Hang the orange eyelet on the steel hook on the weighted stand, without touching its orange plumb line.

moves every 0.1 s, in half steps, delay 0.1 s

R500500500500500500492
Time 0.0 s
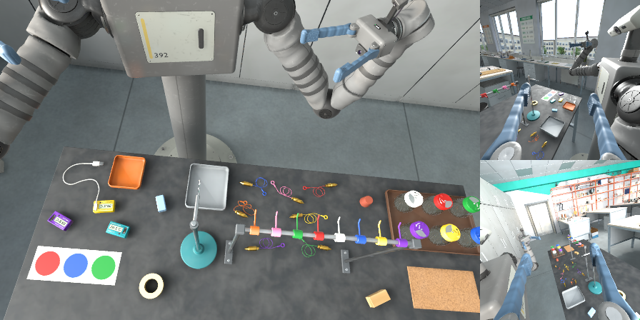C565 R432596344595507469468506405124e372665324 L557626367409507459460514590124e594701391

R519500491500498506500
R550500476502496515483
R585504460504494524500
R608512450506494533477e519450474
R621522449505494535500e529446470
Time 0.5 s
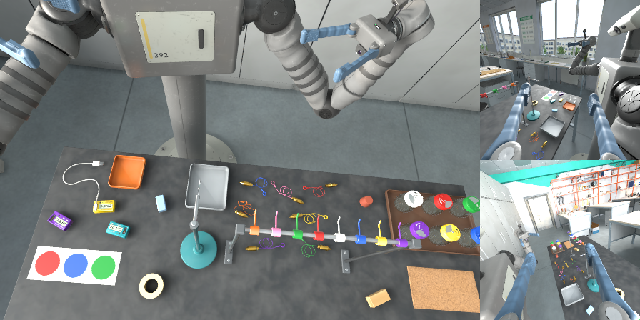C565 R443597339594518472471504404098e373660322 L557626367409507459460514590124e594701391

R627534451505494536491e537448468
R628546455505494536500e543456470
R624558460503496534490e546462473
R621568466503496534500e550470474
R617578471504496532491e554478477
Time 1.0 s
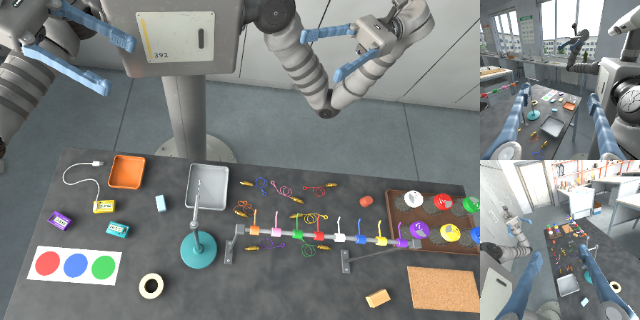C565 R468606330587543477474501403079e382651316 L557626367409507459460514590124e594701391

R612586474504496532500e555486479
R607594479503498530490e557494482
R602602483503498528500e558502484
R597608486501500527491e557510486
R592612489502500525500
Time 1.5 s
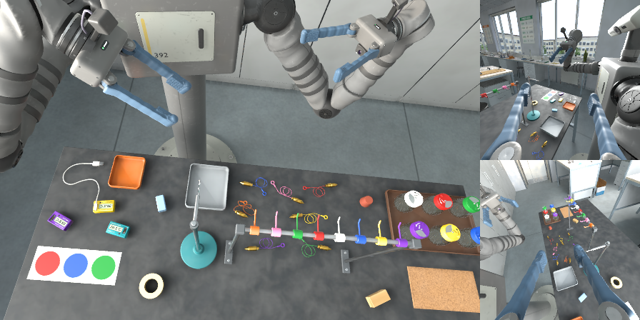C565 R489624325577561480476498403052e393649312 L557626367409507459460514590124e594701391

R587616490502500523500
R583618493503502521500
R578622494503502519500
R572624494502504517500e549546503
R570628494502504515500e540540504
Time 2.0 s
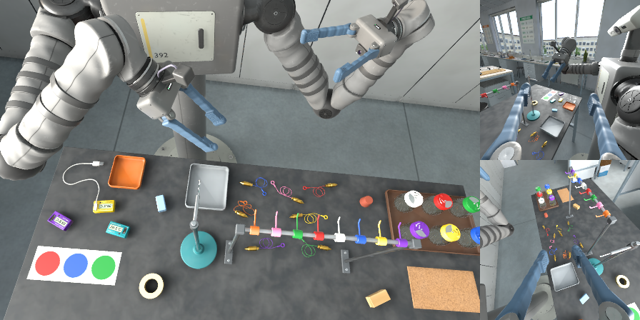C565 R506648324566572481476497403052e403655311 L557626367409507459460514590124e594701391

R566630493503506513500e531538506
R562632494503506513500e521528506
R556634490503506511500e515526506
R553634489504506509500e511522505
R548636484502508507500e510530509
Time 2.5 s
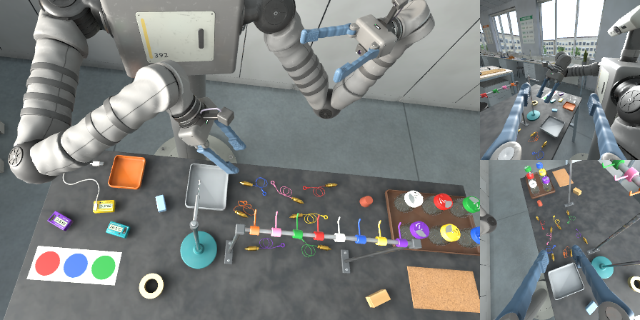C565 R518674322559578480472496404052e408660312 L557626367409507459460514590124e594701391

R544636481503508505500e508532508
R538638475503510503500e507546514
R531636467504510501500e503542513
R524634457504510501500e498544516
R514630446504510501500
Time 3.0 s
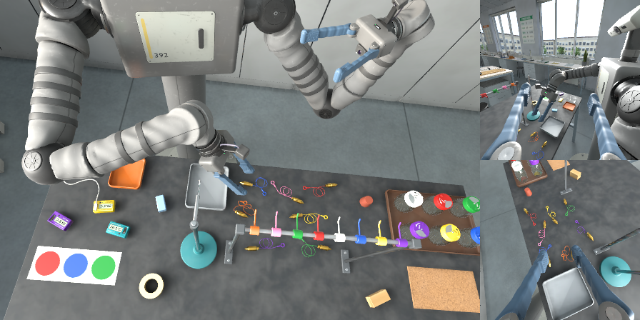C565 R526702316555581479467498406052e410668314 L557626367409507459460514590124e594701391

R507618442504510501500
R499604442504510499500
R497576456
R497546472
hold
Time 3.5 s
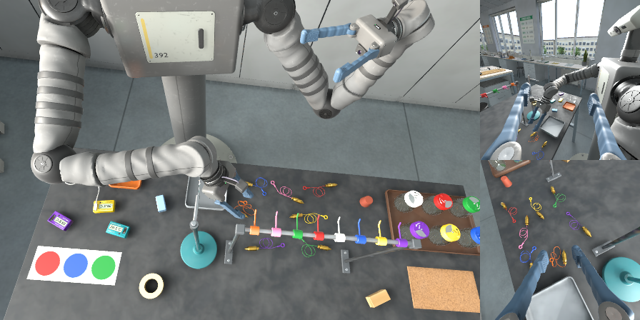C565 R526720307554581478462500408052e408676318 L557626367409507459460514590124e594701391

hold
hold
hold
R501528498504504499475
R499556496509506496500
R499574496512508495500
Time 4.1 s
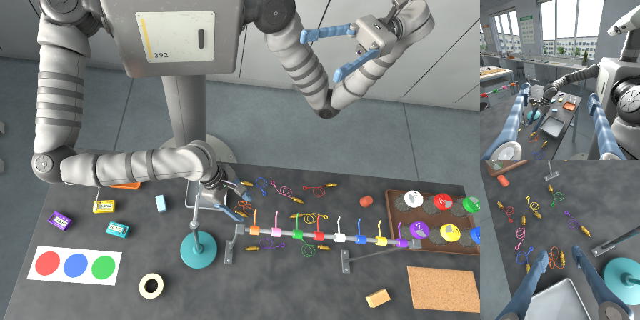C565 R526723305554581478461501408052e408679320 L557626367409507459460514590124e594701391

R499570496509506496500
R499548498
R500526500502502499500
hold
hold
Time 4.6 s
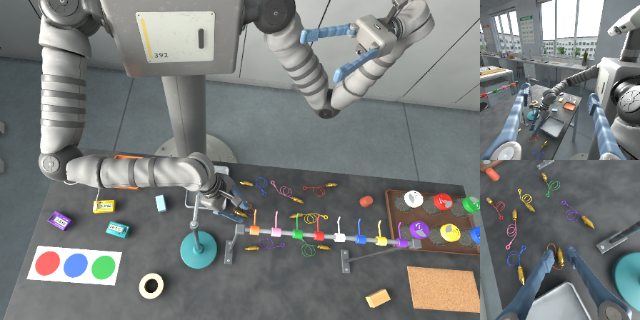C565 R526734305555581480458507410027e407685323 L557626367409507459460514590124e594701391

hold
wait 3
R504510501493500504493
R508518502488500507482
R508518502488500505500
R506512500
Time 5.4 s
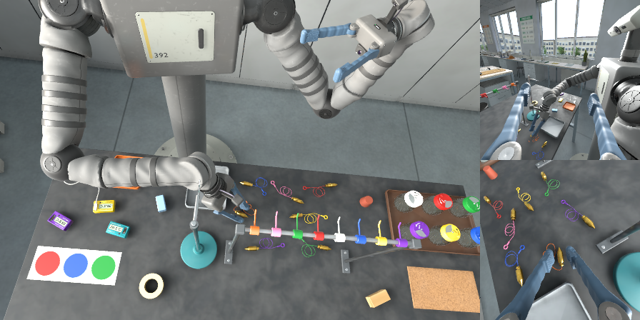C565 R527735305554581478458504410027e408686323 L557626367409507459460514590124e594701391

R502506499496500501500
R500504500
R497504495
R494504490
R489504487
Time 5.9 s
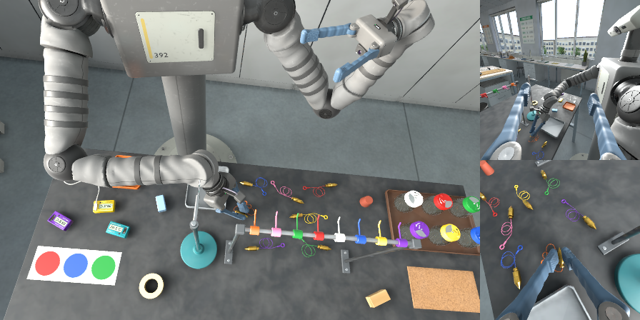C565 R527736305553581475458500409008e409686323 L557626367409507459460514590124e594701391

R488504484
hold
R494504492500500500517
hold
hold
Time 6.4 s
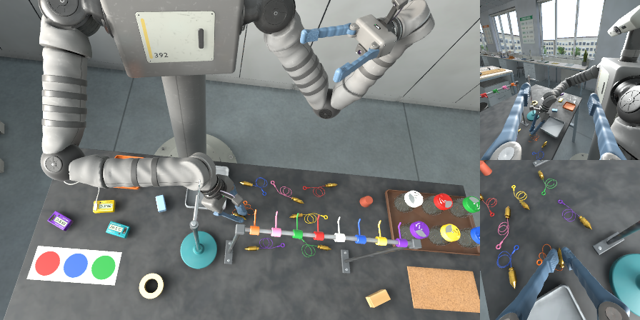C565 R526736303553581475458500409008e408685323 L557626367409507459460514590124e594701391

hold
hold
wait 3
R502502501500500500497
R504504499
R507506498
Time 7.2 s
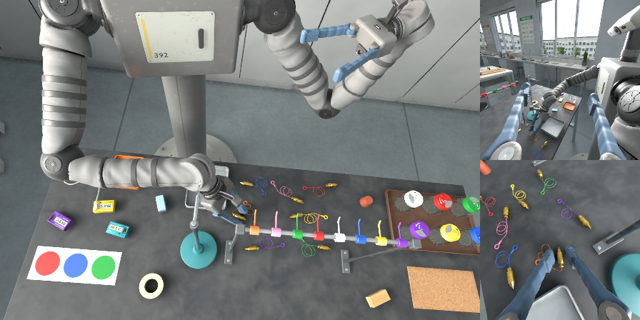C565 R526737303553581475458500409025e408686323 L557626367409507459460514590124e594701391

R505506497
R502506499
R500506500
R500506500
R500506500
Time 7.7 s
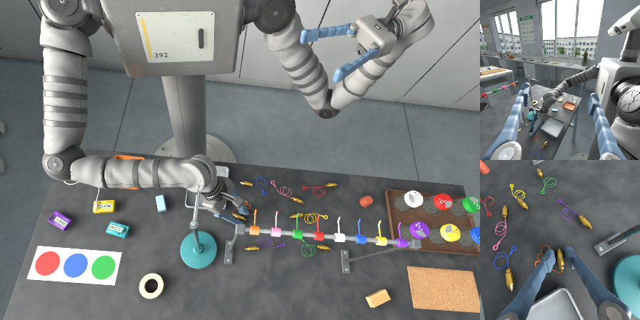C565 R526738302553581475458500409022e408686324 L557626367409507459460514590124e594701391

R500500500
hold
hold
hold
hold
hold
R500500500500500500490
R500500500500500500486
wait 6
R503472503 L497532489502496499485
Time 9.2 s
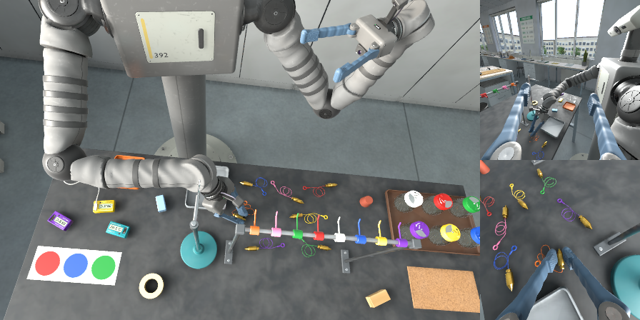C565 R526738302553581475458500409013e408686324 L557626367409507459460514590124e594701391

R507442506499500502500 L493564480505494497466
R517408513494498509500e530426456 L490596468509490496500
R525390521488494513500e551382439 L488614460510488494460
R532382527485492519500e569346433 L485624455512486493473
R534378528482492520500e579334442 L484626452512486493471
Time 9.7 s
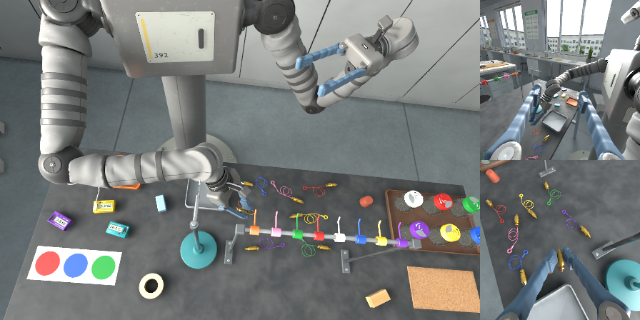C565 R530721305549582472460493409013e415671315 L555643361412511453455511588071e584713405

R530376527482492522500 L483626448513486491500
R527374524482492522500 L481624445513486491479e431538587
R520370518482492522500 L480624443511484490500e432530577
R513368512482492520500 L480622441510484492500e433526567
R508366508482492520500 L479620437512484493500e437520558
